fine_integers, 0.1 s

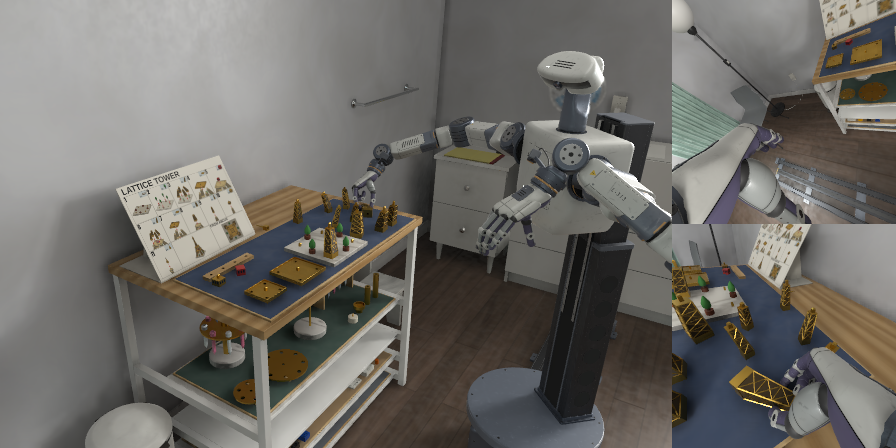R 487 -570 31, -5 52 -86, 100 -3 -7, 18, tips 15 24 124, 15 69 125, 7 44 74, -10 40 66, -21 39 59. L 406 363 299, 0 0 -100, -100 0 0, 96, tips 15 12 123, 21 -106 124, 4 -106 125, -13 -107 122, -28 -104 102. Base. Camera 975 1350 806, -18 -90 -40, -98 19 1
48665,-57012,3125,-19447,-18403,-4630,1782,1510,2373,12397,1508,6946,12512,650,4365,7384,-987,4014,6594,-2107,3861,5908,40566,36315,29874,-22214,22213,2,9600,1504,1199,12309,2111,-10566,12424,401,-10620,12530,-1255,-10691,12154,-2815,-10437,10222,0,0,0

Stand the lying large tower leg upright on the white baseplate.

48612,-56871,2795,-19452,-18416,-4615,1216,1558,2660,12382,1552,6658,12499,609,4344,7421,-994,4019,6582,-2117,3876,5865,40554,36320,29878,-22211,22210,-15,9600,1503,1198,12309,2111,-10566,12424,401,-10620,12530,-1256,-10691,12154,-2816,-10437,10222,-11,-19,3
